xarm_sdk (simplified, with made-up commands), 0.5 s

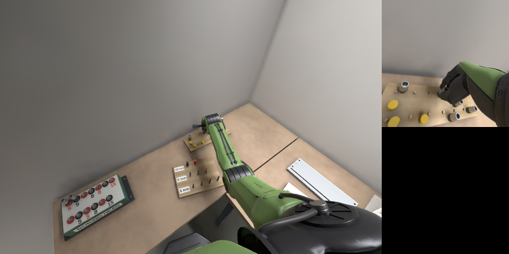R 653 -274 68, 3 -1 -100, 96 -28 3, 7, tips 15 36 124, 24 58 125, 6 59 126, -10 40 61. Base. Head -17 49. Camera 125 -24 755, 63 -19 -75, -30 -96 0
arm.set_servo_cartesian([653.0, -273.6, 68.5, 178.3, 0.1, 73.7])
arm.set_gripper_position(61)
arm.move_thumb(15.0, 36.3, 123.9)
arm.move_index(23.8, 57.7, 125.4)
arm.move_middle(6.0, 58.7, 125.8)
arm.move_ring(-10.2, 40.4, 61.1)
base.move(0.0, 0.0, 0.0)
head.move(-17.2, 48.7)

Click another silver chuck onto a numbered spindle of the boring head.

arm.set_servo_cartesian([650.4, -287.0, 148.1, 178.1, 0.0, 69.8])
arm.set_gripper_position(0)
arm.move_thumb(16.8, 50.4, 119.0)
arm.move_index(22.4, 49.8, 122.6)
arm.move_middle(6.1, 50.0, 121.3)
arm.move_ring(-10.2, 42.0, 56.7)
base.move(-0.1, 0.0, 0.0)
head.move(-17.0, 48.7)
